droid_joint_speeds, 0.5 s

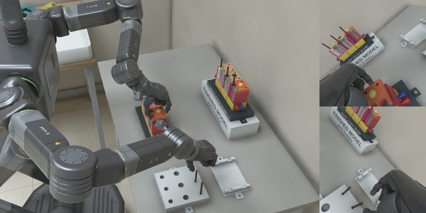R joints 107 56 -120 95 93 -34 6, 547 -263 124, 0 1 -100, 85 53 1, 17, tips 15 25 124, 15 69 126, 6 44 74, -10 40 66, -21 39 59. L joints 101 10 -104 109 59 -90 114, 434 -27 143, 0 1 -100, -98 -20 0, 34, tips 16 -12 125, 15 -77 125, 6 -45 63, -10 -43 56, -22 -42 51. Torso joints 277. Base. Camera 381 -965 1037, 5 73 -68, 100 -7 -1

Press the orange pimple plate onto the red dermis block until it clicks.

[0.00, 0.00, 0.00, 0.00, 0.00, 0.00, 0.00, 0.83, 0.000, 0.000, 0.000, 0.000, 0.000, 0.000, 0.000, 0.000, 0.000, 0.000, 0.000, 0.000, 0.000, 0.000, 0.000, -0.06, -0.01, -0.05, -0.01, -0.08, 0.03, 0.02, 0.80, 0.000, 0.000, 0.000, 0.000, 0.000, 0.000, 0.000, 0.000, 0.000, 0.000, 0.000, 0.000, 0.000, 0.000, 0.000, 0.000, 0.000, 0.000, 0.000]
